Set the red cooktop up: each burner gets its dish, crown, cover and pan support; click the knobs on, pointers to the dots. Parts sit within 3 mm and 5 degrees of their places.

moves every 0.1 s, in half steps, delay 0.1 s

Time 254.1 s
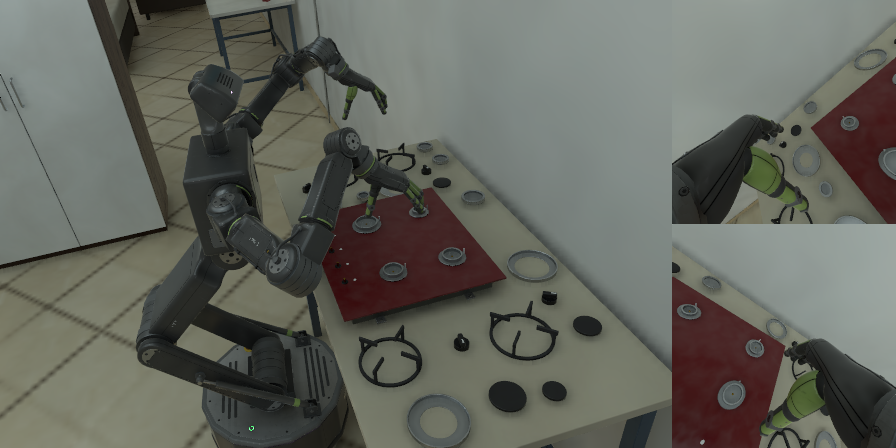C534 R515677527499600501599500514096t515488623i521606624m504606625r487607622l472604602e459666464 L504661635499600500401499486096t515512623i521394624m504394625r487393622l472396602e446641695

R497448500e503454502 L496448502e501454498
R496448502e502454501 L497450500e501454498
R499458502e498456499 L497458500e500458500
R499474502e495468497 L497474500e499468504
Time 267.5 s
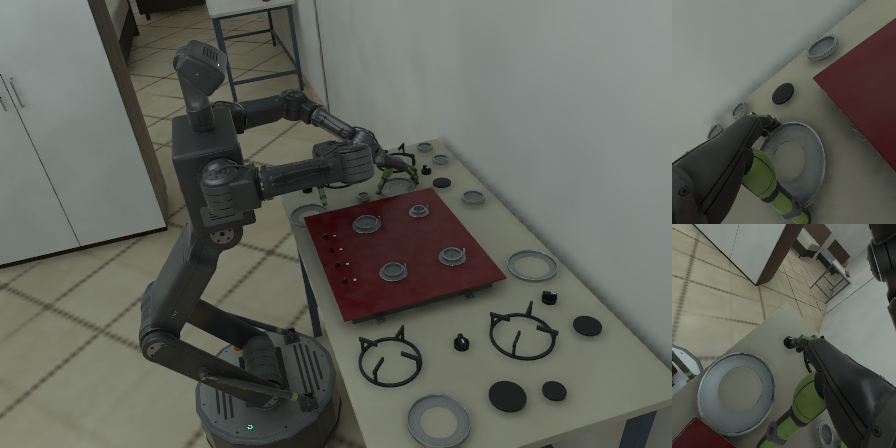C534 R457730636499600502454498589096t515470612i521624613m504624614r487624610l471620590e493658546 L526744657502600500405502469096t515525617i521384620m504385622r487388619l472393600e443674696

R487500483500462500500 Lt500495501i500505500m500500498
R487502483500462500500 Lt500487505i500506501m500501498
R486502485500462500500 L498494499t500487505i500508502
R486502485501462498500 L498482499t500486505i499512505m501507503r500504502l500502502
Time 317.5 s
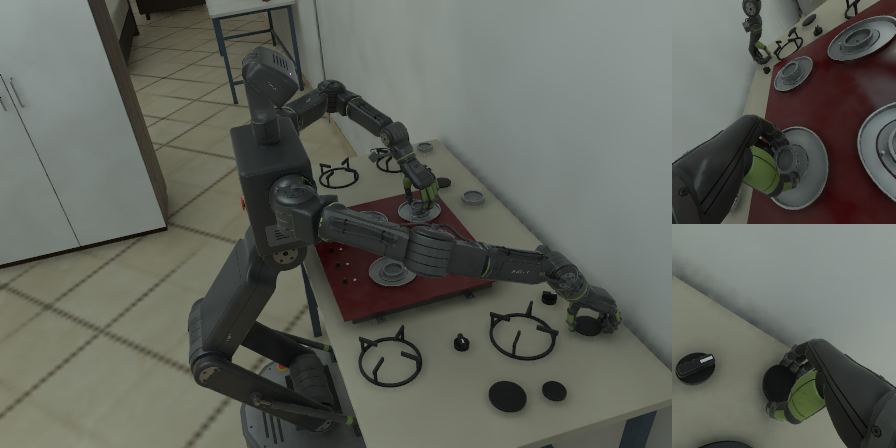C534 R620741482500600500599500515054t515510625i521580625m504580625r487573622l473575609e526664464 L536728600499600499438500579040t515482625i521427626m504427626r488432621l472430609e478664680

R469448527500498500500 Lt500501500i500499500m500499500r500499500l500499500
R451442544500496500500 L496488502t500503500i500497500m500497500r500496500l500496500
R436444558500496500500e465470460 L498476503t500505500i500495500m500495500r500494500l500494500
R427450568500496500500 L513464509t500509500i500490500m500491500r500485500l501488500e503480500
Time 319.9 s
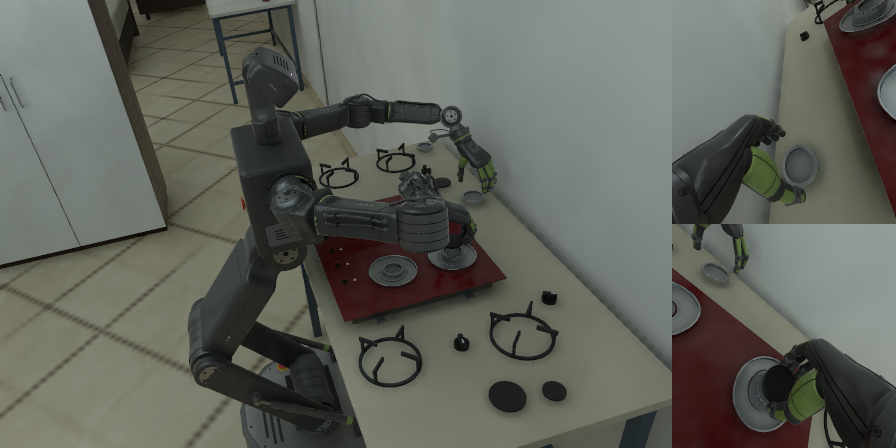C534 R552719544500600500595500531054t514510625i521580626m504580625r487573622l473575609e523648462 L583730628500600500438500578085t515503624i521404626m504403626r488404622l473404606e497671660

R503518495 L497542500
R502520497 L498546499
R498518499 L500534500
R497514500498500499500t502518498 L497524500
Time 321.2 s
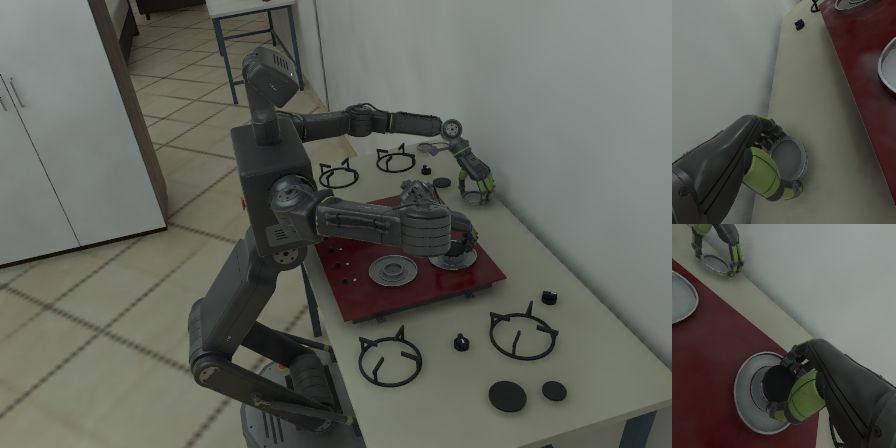C534 R553725544500600500595500531054t515510625i521580626m504580625r487573622l473575609e524651462 L583742628500600500438500578067t515492625i521411625m504410626r488416622l473414609e498678657

hold
hold
L497496498i500512500r500502500
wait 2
L497496500
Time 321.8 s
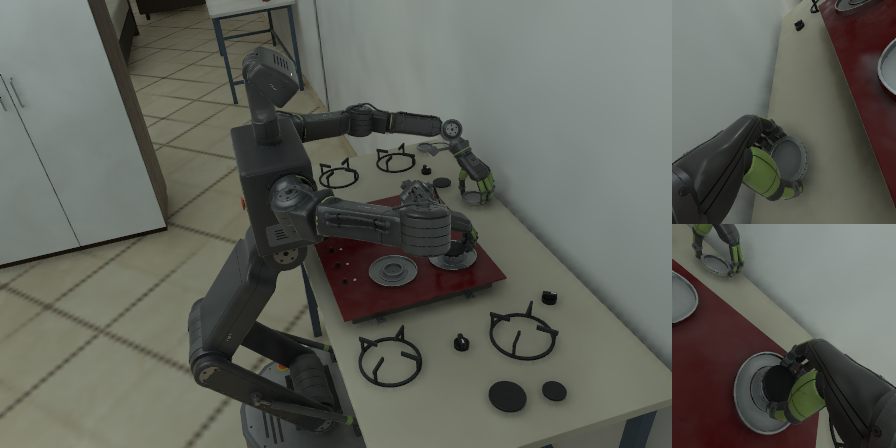C534 R553725544500600500595500531054t515510625i521580626m504580625r487573622l473575609e524651462 L583742627500600500438500578067t515493625i521411625m504411626r487417622l473415609e498678657

hold
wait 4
R497502500 L496486499
R499506502t501514499i500492499m500494499 L492474497500502500500
Rt500505500i500497500m500498500 L480458493500506500500
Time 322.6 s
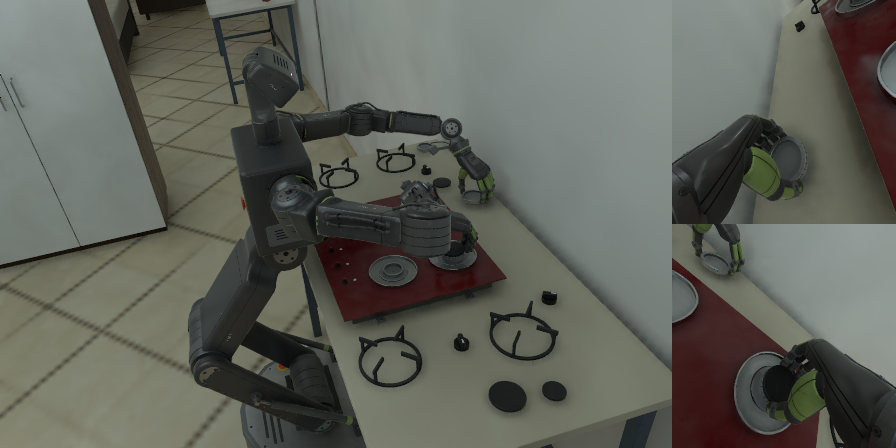C534 R553726544500600500595500531054t515510625i521580626m504580625r487573622l473575609e525652463 L583739627500600500438500579067t515493625i521411625m504411626r487417622l473415609e497677658

R497498500t500499500i500501500m500501500r500501500l500501500 L463446486500508500500e480470535
R496488499t500497500i500503500m500504500r500504500l500504500 L440440477500512500500e471462548
R497478498t500495500i500505500m500505500r500506500l500506500 L419446469500518500500e463466552
R504468481t500491500i500511500m500511500r500518500l500517499 L402452462499522502500e453472552
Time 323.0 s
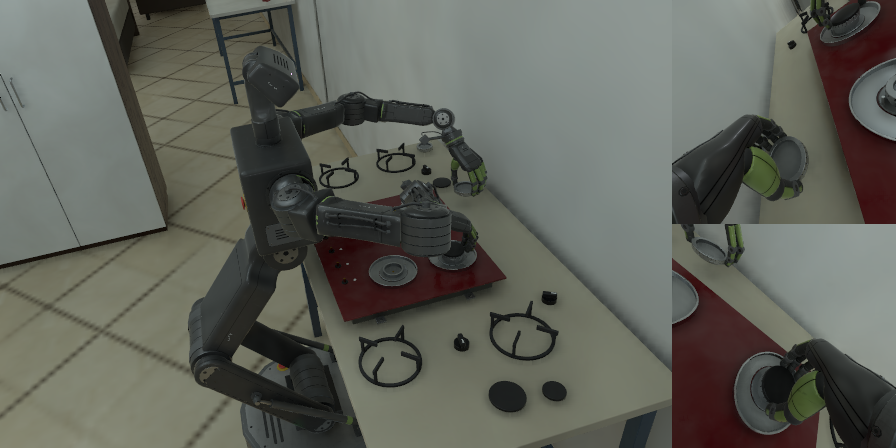C534 R553724544500600500595500531061t515507625i521583626m504583625r487576622l473578609e524651462 L572728623500600500446500584067t515493625i521411625m504411626r487417622l473415609e490669669

R511466457t500502500i500501500m500501500r500507500l500506500 L395458457499524502500e452476547
R520476428t500506500i500497500m500497500r500503500l500502500 L392462455500524500500
R527488407l500498500e430508423 L391470454502526501500
R532496393e422516427 L392474452499526502500
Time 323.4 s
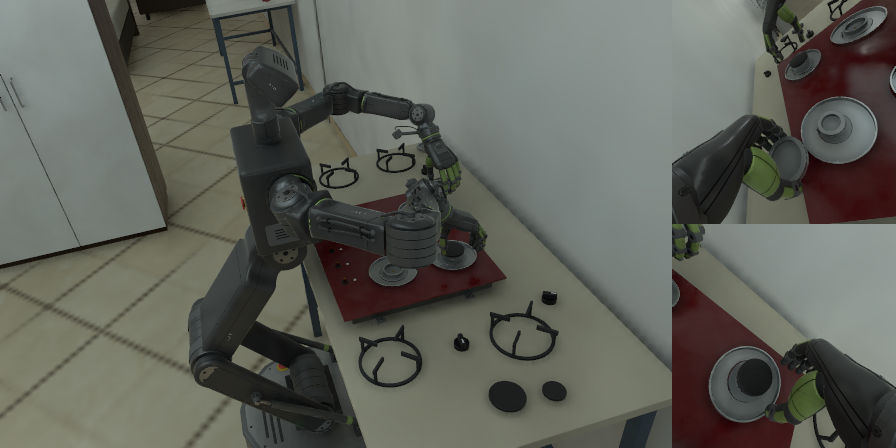C534 R557719530500600500595500531060t515509625i521584626m504584626r487584622l472586609e513650449 L549720613501600501462500592067t515493625i521411625m504411626r487417622l473415609e480665678

R535500390e420524433 L391478454499526502500
R535504390500500500500e421530441 L389482455499526502500
R533504388l500499500e430534457 L389484455500526503500
R533506388500500500500 L389490455500526503500
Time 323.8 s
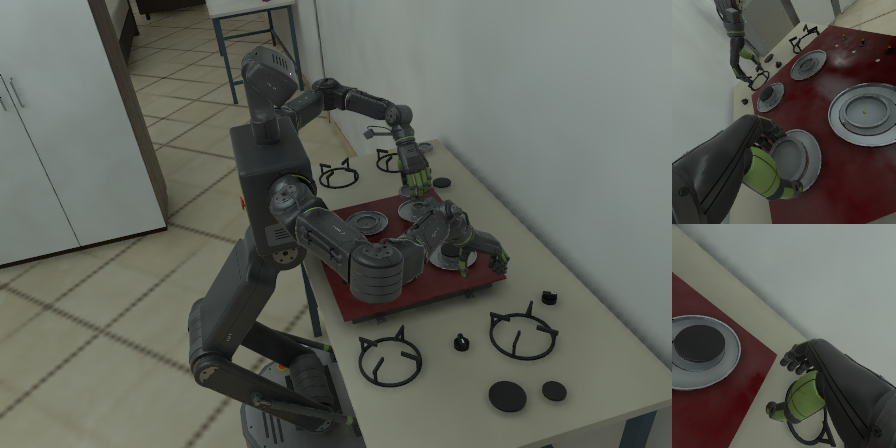C534 R565720505500600500595500531058t515510625i521584626m504583626r487584622l472586609e496657437 L525716603500600500480500598067t515493625i521411625m504411626r487417622l473415609e473662683

R533508388 L389496455499526502500
R535510390 L394500456499524502500
R535512390 L403508460499522502500e496502502
R535512390 L425518471500518500500e502504497
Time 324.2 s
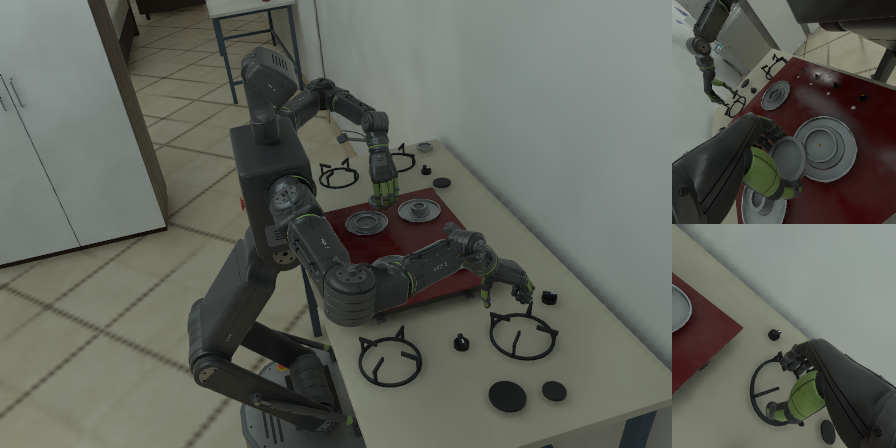C534 R573722481499600501595500531058t515510625i521584626m504583626r487584622l472585609e486661433 L503716594500600500498500600067t515493625i521411625m504411626r487417622l473415609e470663684

R533512388e488508496 L448524480500512500500e504508498
R532516390 L473516490
R531516392 L490504497499502502500
R532516397
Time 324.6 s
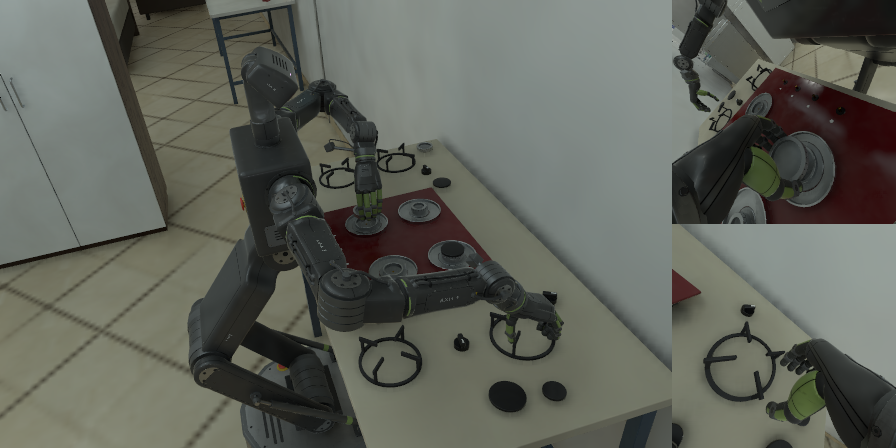C534 R580726456499600501595500531058t515510625i521584626m504583626r487584622l472585609e485662432 L496719591500600500504500600067t515493625i521411625m504411626r487417622l473415609e471664684

R530518403
R523520423
R517518446
R508510471
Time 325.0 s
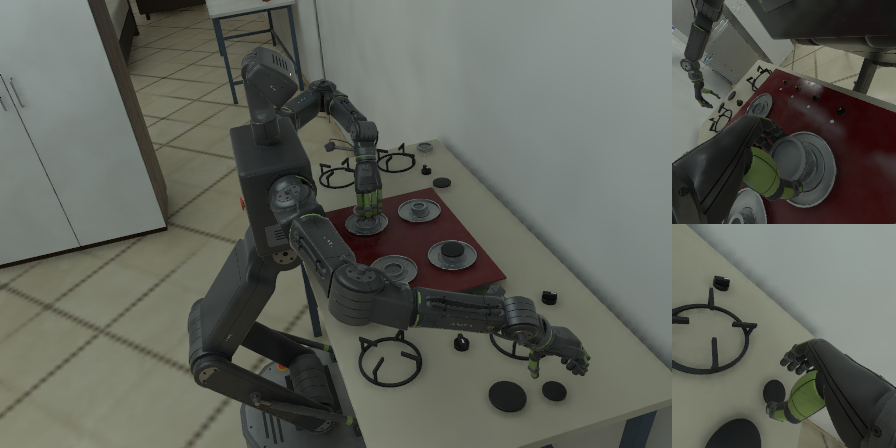C534 R586731439499600501595500531058t515510625i521584626m504583626r487584622l472585609e491661435 L496719591499600500504500600067t515493625i521411625m504411626r487417622l473415609e471664684

hold
hold
hold
hold
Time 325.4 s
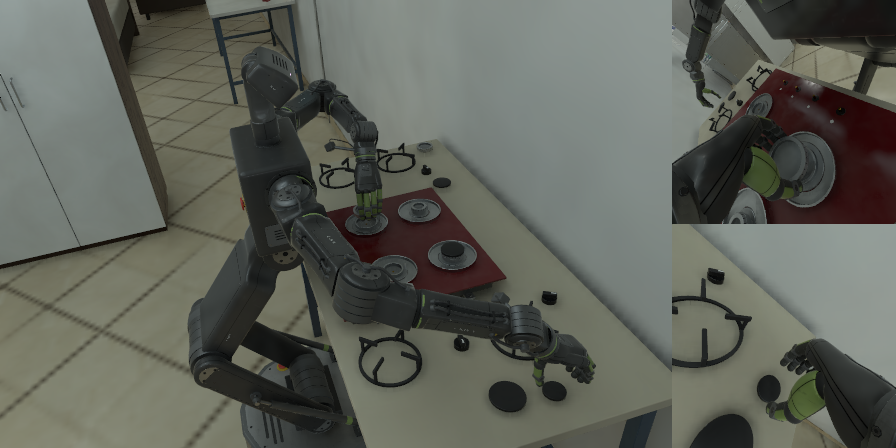C534 R586731438500600500595500531058t515510625i521584626m504583626r487584622l472585609e492661435 L496719591499600500504500600067t515493625i521411625m504411626r487417622l473415609e470664684

R497498500
hold
L498500503
L499500504
hold
Lt499482499i498511500m501507500
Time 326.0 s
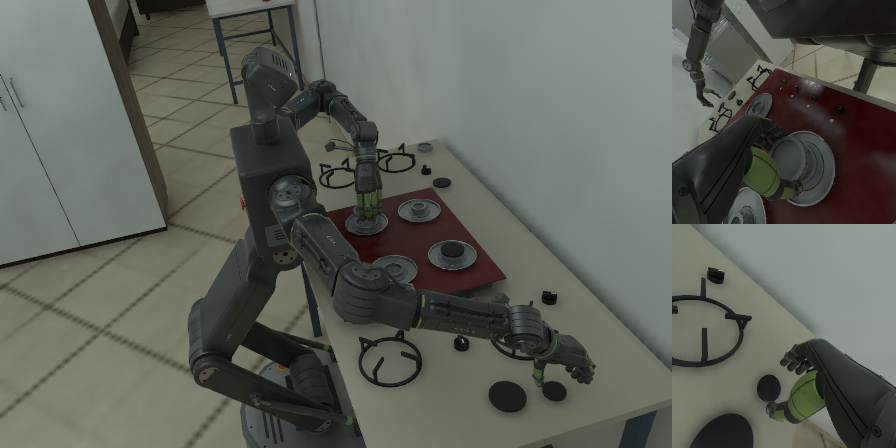C534 R586731438500600500595500531058t515510625i521584626m504583626r487584622l472585609e492661435 L496720591499600500504500600067t514493625i520411625m504411626r487417622l473415609e470665684

L497498500
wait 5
R499520502 L494510501
R500540503 L493522500
R499542502497500500500 L494526498
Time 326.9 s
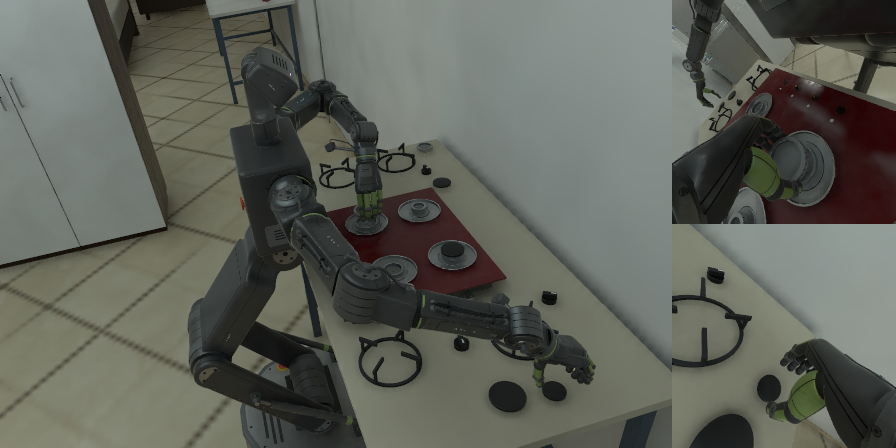C534 R586735438500600500595500531058t515510625i521584626m504583626r487584622l472585609e494662436 L496721591499600500504500600067t514493625i520411625m504411626r487417622l473415609e470666684

R500532500 L497520500
R497522500 L498516503
R497514500t500505500i500495500m500494500r500494500l500494500 L498512503498500499500
R497506500t500511500i500489500m500488500r500488500l500488500 Lt501482499i500511500m501506499
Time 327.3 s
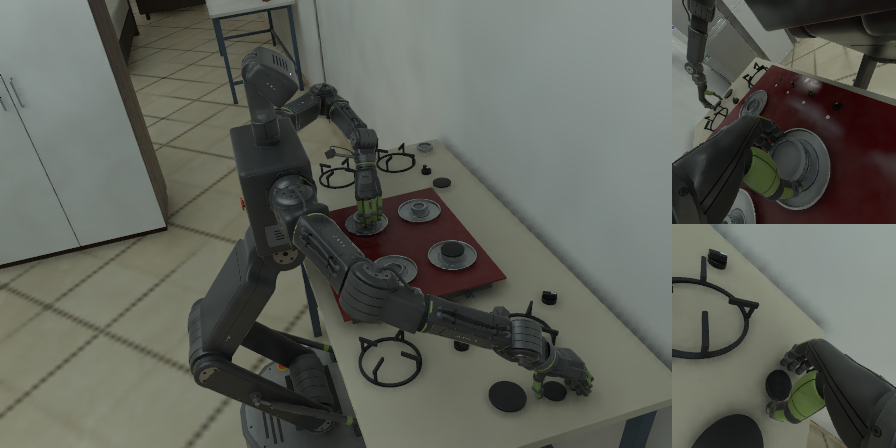C534 R587742438499600499595501531058t515510625i521583626m504583626r487584622l472585609e496663437 L496726591499600500504500600067t514493625i520411625m504411626r487417622l473415609e470668684

Rt500511500i500489500m500488500r500488500l500488500 L497500500
Rt500511500i500489500m500494500r500495500l500495500
R497502500t500499499m500500499r500495500l500496500
R497502500500500500500t500506499i500496499m500497499r500495500l500496500
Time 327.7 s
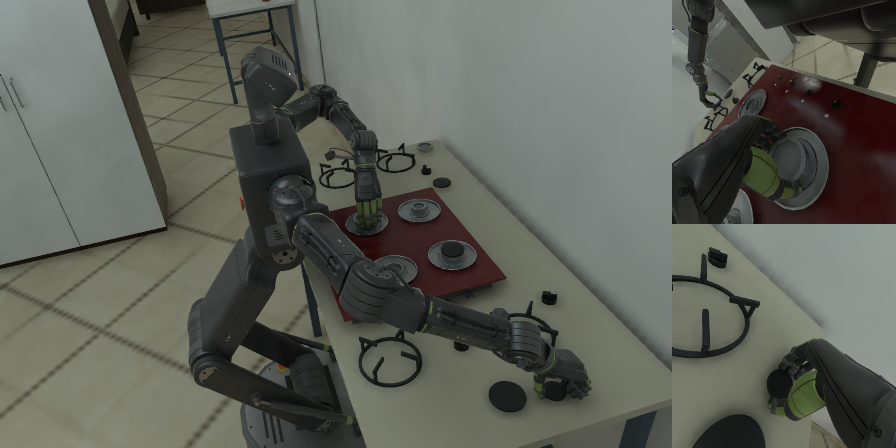C534 R587742438500600500595500531042t515516625i521574626m504573626r487572622l472573609e496663437 L495727591499600499504501600067t515493625i521411625m505411626r487417622l473415609e470668684

Rt501513498i499493498m500495499
Rt502520497i499492498m500494499
hold
R496498502t501520496i500490498m500494498r500498500l500498500
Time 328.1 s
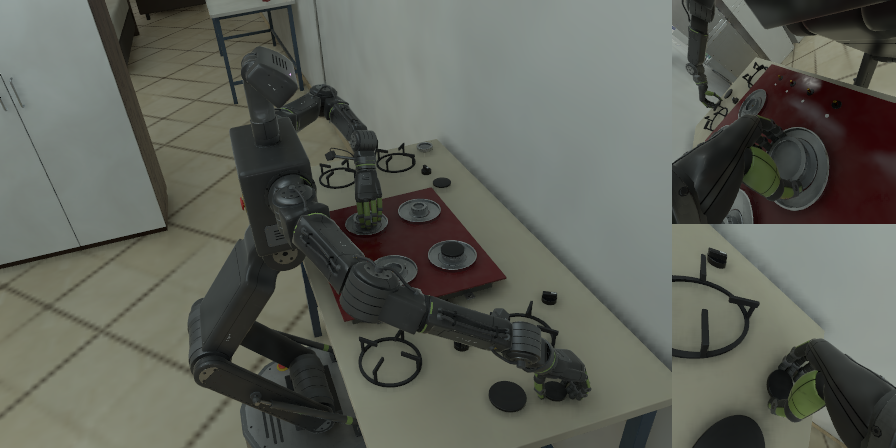C534 R587742438500600500595500531041t515517625i521573626m504572625r487567622l472569609e496663437 L495727591499600499504501600067t515493625i521411625m505411626r487417622l473415609e470668684

R496490502t501519496m501493498 L499504502
R495476507i500489498 L499508502t501486499i499508500m500505499
R491456523 Lt500495500i500503500m500502500r500501500
R485444546 Lt500501500i500499500m500499500r500499500l500499500
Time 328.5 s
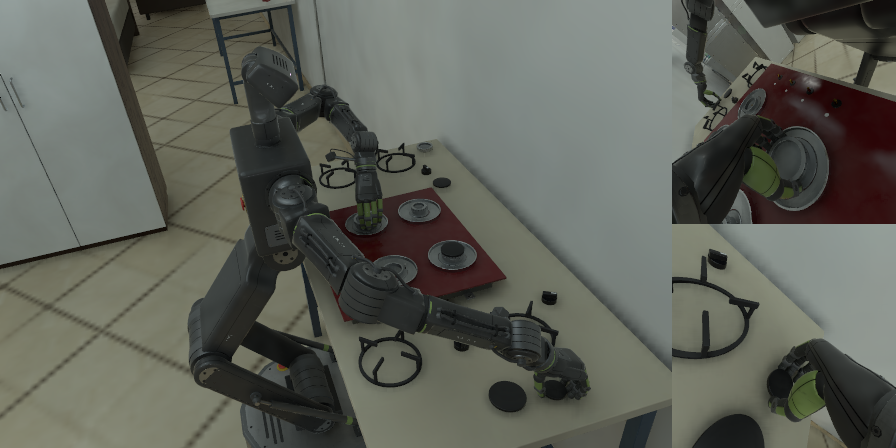C534 R586739439500600499595501531040t515518624i522573626m504573625r487566622l472568609e493662435 L496728591499600499504501600068t515494624i521411625m504411625r487417622l473415609e470669684

R477442570 L496486502t500503500i500497500m500497500r500496500l500496500
R471446592 L499474504500498500500t500505500i500495500m500495500r500494500l500495500
R468454607 L508464520500492500500t500510500i500491500m500491500r500486500l500491498
R465462615502500501500 L517460542500482500500t500499500i500502500m500503500r500497500l500497499
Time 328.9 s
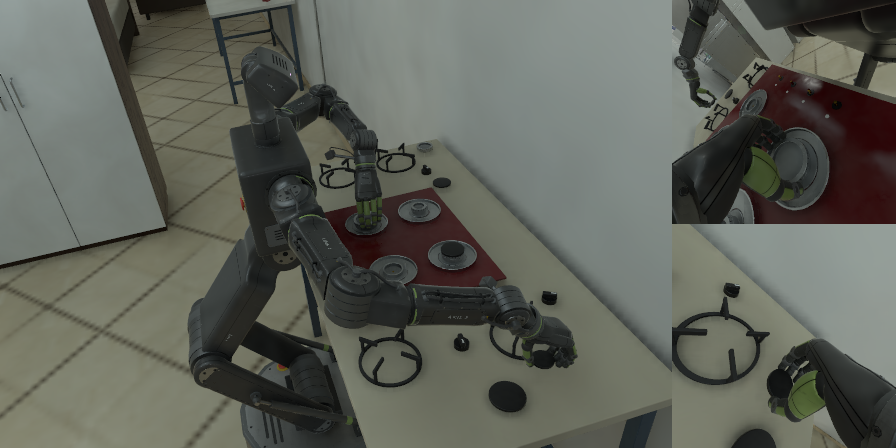C534 R582728455500600499595500531040t515518624i522573626m504573625r487566622l472568609e486662433 L496724592499600499502501600076t515498625i521407625m504407626r487412622l473410609e468667685

R464466619 L528466567500470500500t500492500m500504499
R463470621 L538478588500462500500t500497500i500503500m500503500r500504500l500502501e423480529
R462476623 L544486600500456500500t500500499i500501500m500501500r500501500
R463478621 L546492604500452500500t500494500i500505500m500504500
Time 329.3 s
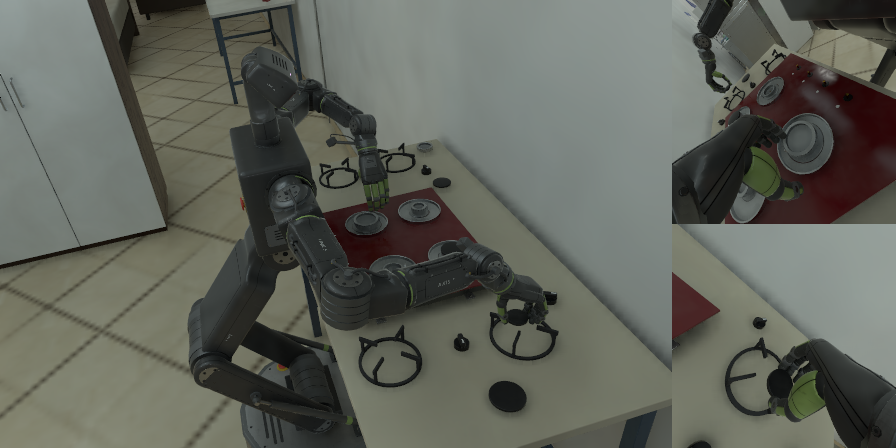C534 R574722480500600499595500531040t515518624i522573626m504573625r487566622l472568609e488661433 L503718607499600499479501598073t515496625i521408626m504408625r487410622l473408608e452663691

R461482620e545480520 L548494605500452500500t500499500i500503500m500503500e459498510
R461484620 L548498605501452498500t500493500i500503500m500502500e441494507
R464484619 L546500607500452497500t500503500i500499500
R461488620 L546500607501452498500
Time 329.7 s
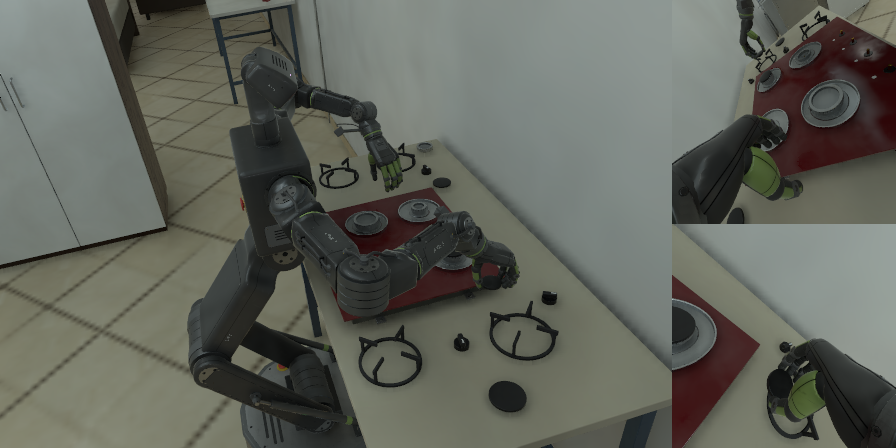C534 R566718506500600499595500531040t515518624i522573626m504573625r487566622l472568609e499656439 L514718630500600499445501584065t515492625i521412626m504411625r487410622l473409608e439662693

R461490620 L546502607500452500500
R464490619 L548502605500454500500m500499500
R464492619 L548504605501454498500
R464492619e584478599 L547506603503452500500
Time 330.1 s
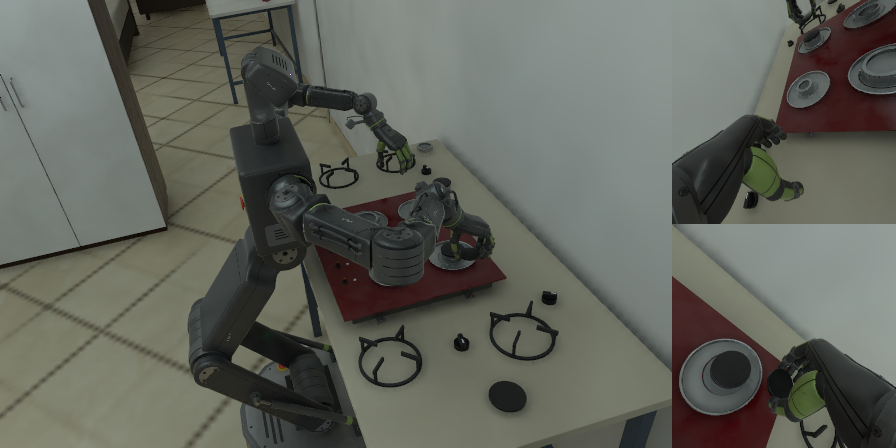C534 R558716533500600500595500531040t515518624i522573626m504573625r487566622l472568609e517651454 L525719653500600499420501560070t515495625i521411626m504411625r487410622l473409608e436663693

R461494620e577476612 L546506604501452498500
R462494618e568478622 L547506603501452498500
R462496618 L547508603500452500500
R462496618500498500500 L548506601500452500500
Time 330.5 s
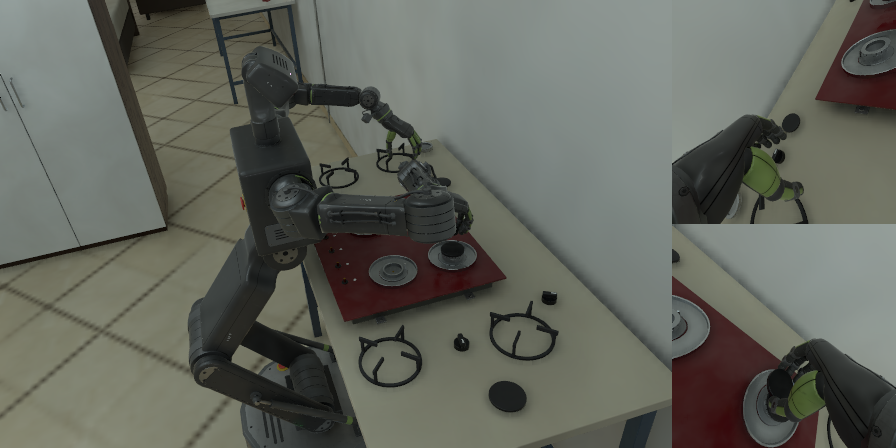C534 R550715559500600500595500531040t515518624i522573626m504573625r487566622l472568609e533647479 L535721676500600499404500527070t515495625i521411626m504410625r487410622l473409608e439663693

R462500618 L548508601503454500500
R463500616e521498636 L548510601503454500500e548498498
R464502612e510500627 L548510601501452498500
R467504604e499506618 L548510601501452498500
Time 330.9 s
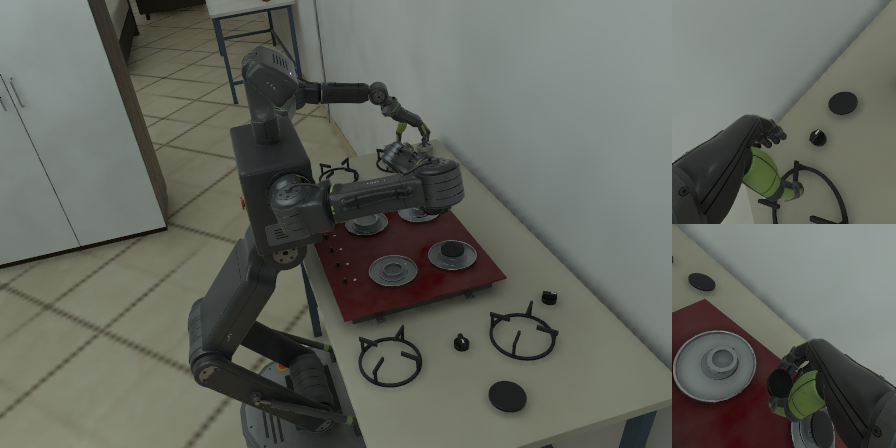C534 R543716585499600499595501532040t515518624i522573626m504573625r487566622l472568609e538647508 L546724699500600499400500492070t515495625i521411626m504410625r487410622l473409608e449663692

R472510583 L546514594502454501500
R481512558 L544516586502458501500
R490506527 L536516567503466500500
R495500507 L525516547503476500500
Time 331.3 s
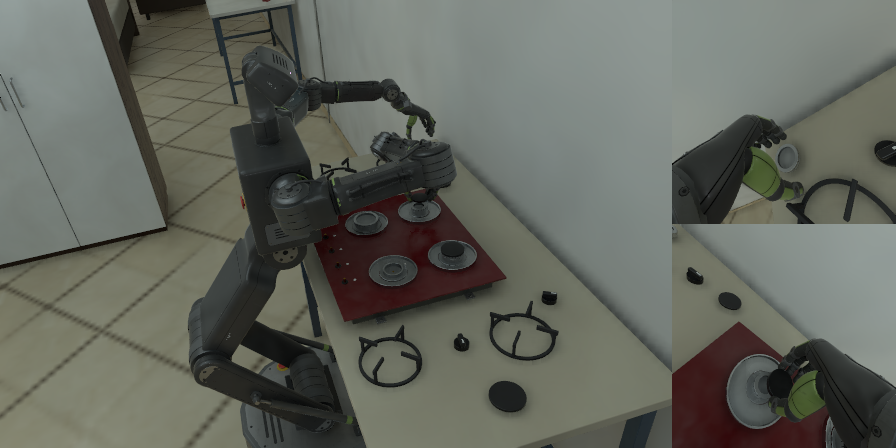C534 R538718602499600499595501532040t515518624i522573626m504573625r487566622l472568609e537650522 L556728720499600499408499460070t515495625i521411626m504410625r487410622l473409608e463666687

L513508524503488500500
R498498496 L502502504501496498500
hold
hold
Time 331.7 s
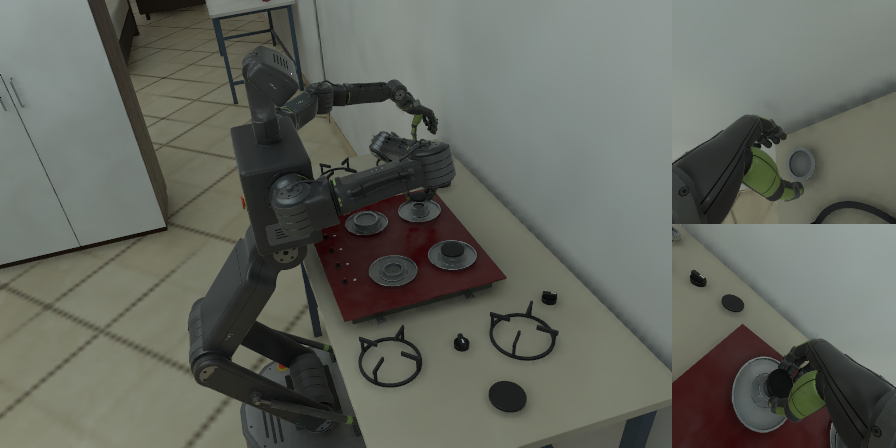C534 R537718602499600500595501532040t515518624i522573626m504573625r487566622l472568609e537650522 L558730725500600500412500452070t515495625i521411626m504410625r487410622l473409608e467667686

hold
L501496496
hold
hold
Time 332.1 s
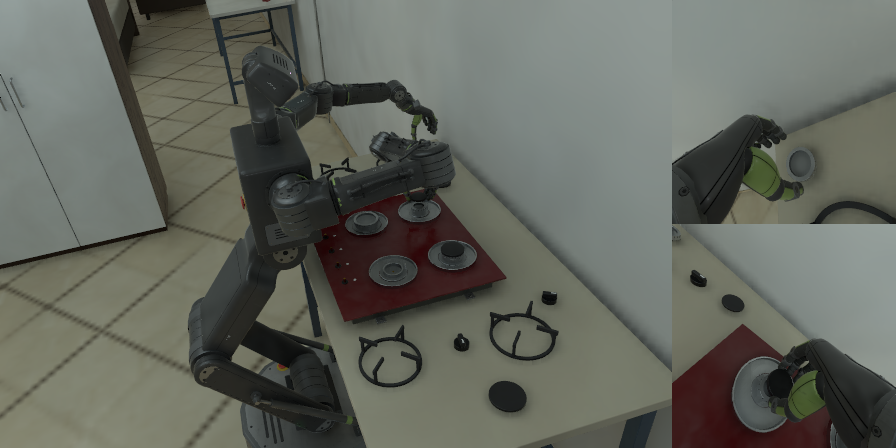C534 R537719602499600500595501532040t515518624i522573626m504573625r487566622l472568609e537650522 L558730725500600500412500452070t515495625i521411626m504410625r487410622l473409608e467667686

hold
hold
R498498496 L498496496
R499498494 L497494493
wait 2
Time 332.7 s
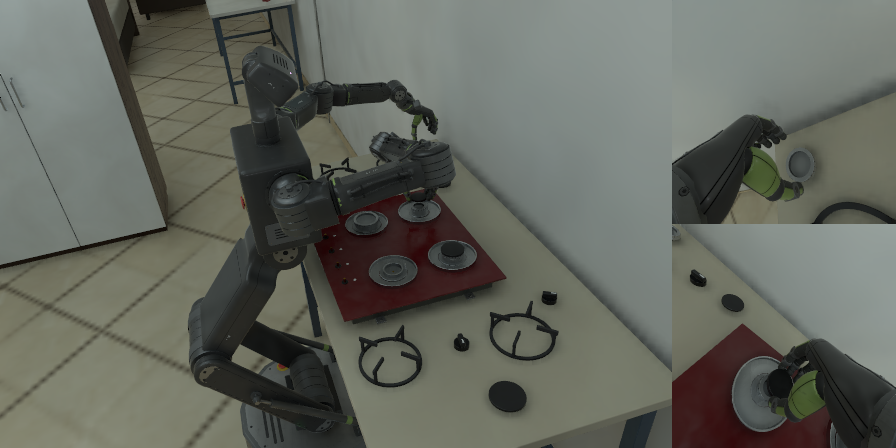C534 R537719602499600500595501532040t515518624i522573626m504573625r487566622l472568609e537650522 L558730724500600500412500453070t515495625i521411626m504410625r487410622l473409608e467667686

hold
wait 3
R498508499 L500522497
R498518499t502518497i499489498m500492498 L501546498
R498522499503502500500 L500550500
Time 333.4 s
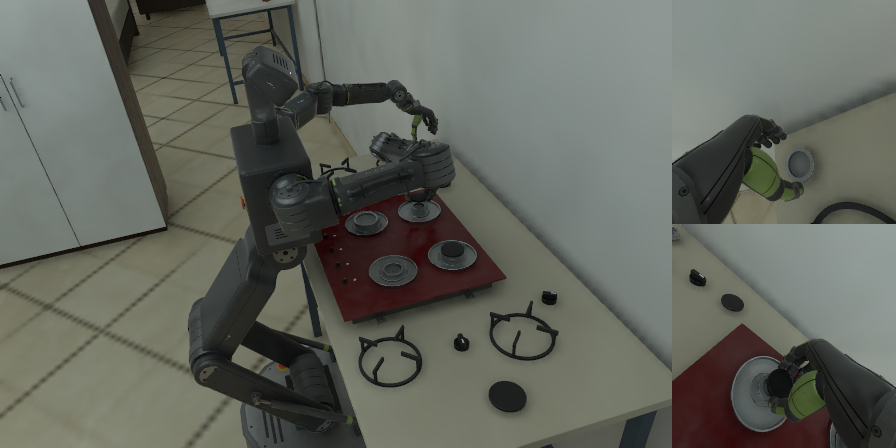C534 R537720602499600500595501532040t515518624i522573626m504573625r487566622l472568609e537651522 L558733724500600500412500452070t515495625i521411626m504410625r487410622l473409608e468669685

R501518498 L500536500502500501500
R500514497 L500522497
R498510496 L498512496t500495500i500505500m500506500r500505500l500505501
R497504498 L497504498t500489500i500511500m500512500r500512500l500512501
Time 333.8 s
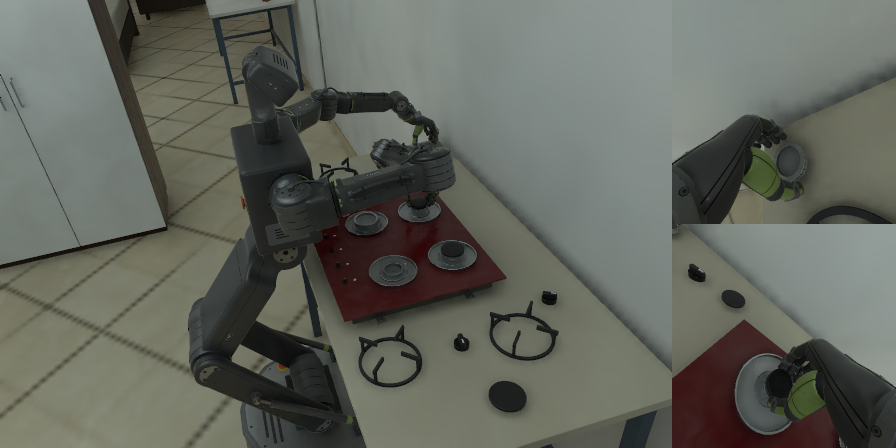C534 R538724602500600501595500531040t516517625i521573626m504572625r487566622l472568609e537654522 L559741725499600500412499453070t515495625i521411626m504410625r487410622l473409609e470673683

L497502498t500489500i500511500m500512500l500512500
L498498496t500490500i500510500m500506500r500510500l500508499
Lt500498500i500501500m499500500r500504500l500501500
Rt500518497 Lt501491499i500503499m500501499
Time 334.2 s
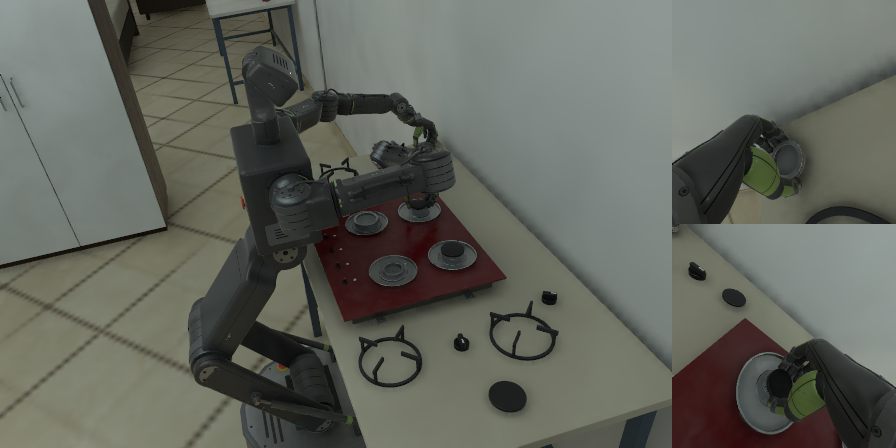C534 R537725602500600501595500531040t516517625i521573626m504572625r487566622l472568609e537654523 L559742725499600500412500453055t515490625i521420626m504420626r487423622l473423609e470673683

Lt501483498i500506499m500503499l500499500
Lt501482498i500508499m500504499
Lt501482498i500511499m500507499r500502500l500503500
R500498497 L498494496i499512499m500508499
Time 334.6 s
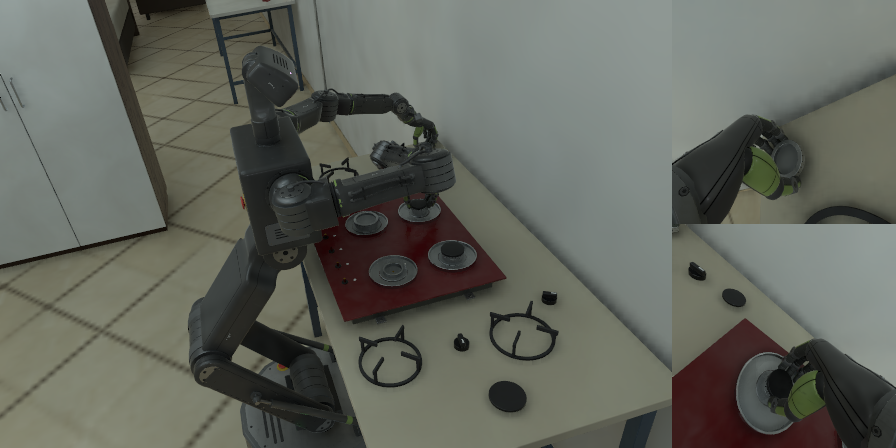C534 R537725602500600501595500531040t516517625i521573626m504572625r487566622l472568609e537654523 L559742725499600500412500453054t515487624i521419625m504418625r487424622l473422609e470673683

R500502497 L496486495
R500506497t500514498i499492499m500494498 L496478492
Rt500505500i500497500m500498500 L497466480500502500500
R498498496t500499500i500501500m500501500r500501500l500501500 L497458463500506500500e479470512
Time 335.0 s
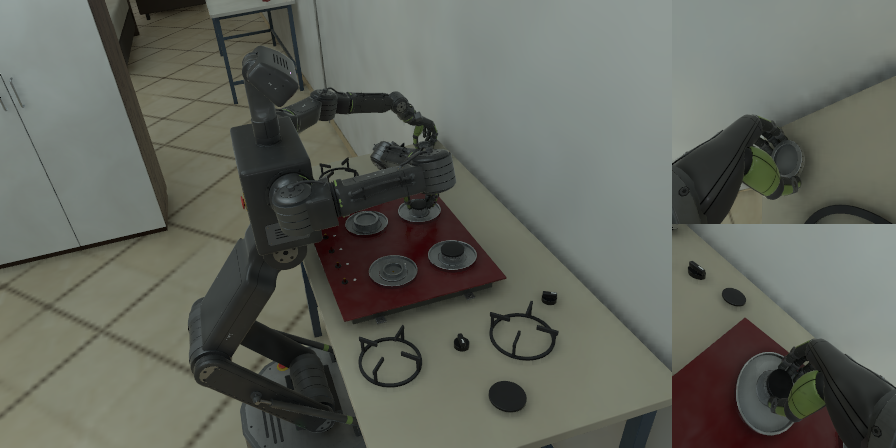C534 R538725602500600501595500531040t516517625i521573626m504572625r487566622l472568609e537655523 L558739724499600500412499453053t515487625i521419625m504419625r487426622l473424609e468671685

R498492496t500497500i500503500m500504500r500504500l500504500 L494454444500508500500
R498484496t500496500i500505500m500505500r500506500l500506500 L490452431500508500500
R504472488t500490499i500512499m500512499r500514500l500516500e500480490 L490452421500510500500
R511466478t500498500i500506500m500506500r500512500l500512500e501474478 L491454417500510500500
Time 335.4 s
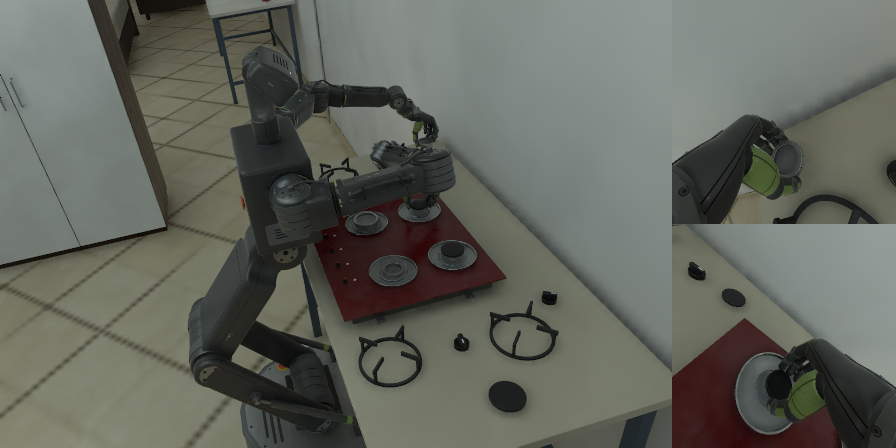C534 R538723602500600501595500531049t515513625i521577626m504577625r487570622l472573609e537653521 L557730712500600501409500458053t515487625i521419625m504419625r487426622l473424609e461664688

R522472459498500499500t500489500i500514500m500514500r500518500l501515499e502478462 L491460417500510500500
R531482446t500487500i500514500m500515500r500520500l501514497 L493468421499510502500
R530494448 L493480434499510502500
R521502461l500507497 L495490452500508500500
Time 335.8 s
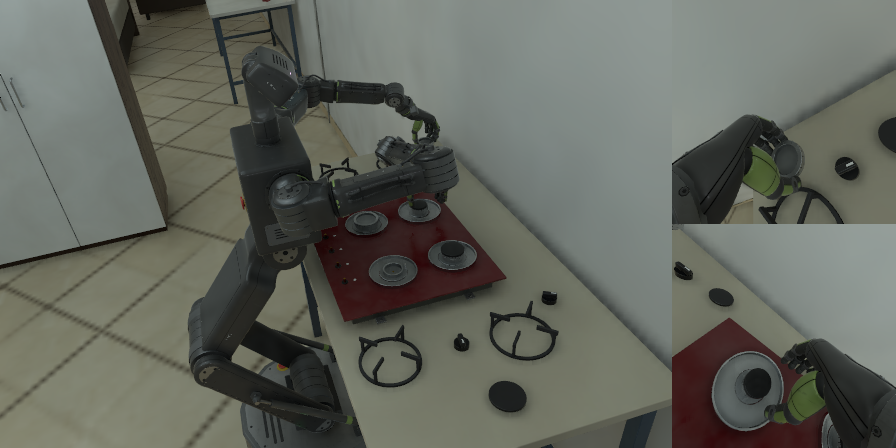C534 R543719593500600500595500531079t515500625i521594626m504594625r487594622l473593608e538649511 L556723695499600501406500465053t515487625i521419625m504419625r487426622l473424609e457661690

R510502480 L496496475
hold
R498498499
Rt500501500
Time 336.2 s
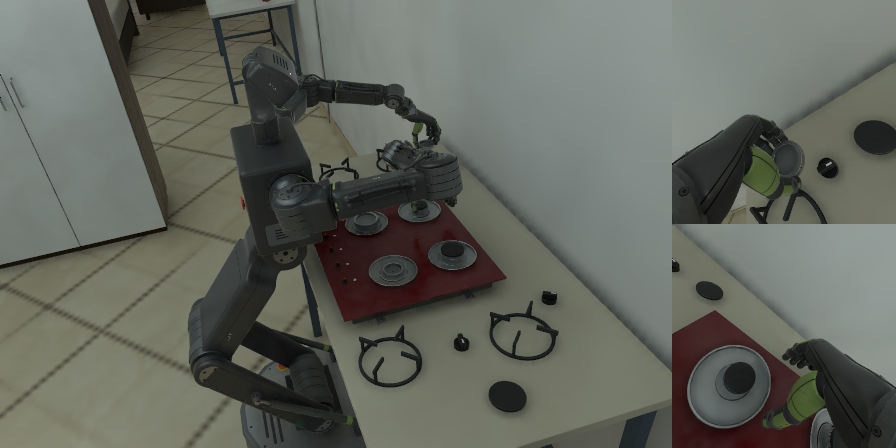C534 R545719590500600500595500531086t515496624i521597626m504597625r487598622l472598606e538650508 L555722691499600501406500467053t515487625i521419625m504419625r487426622l473424609e457661690

B499500499
Lt500482498m501507499 B492503489
L498496496 B479507473
B466512455
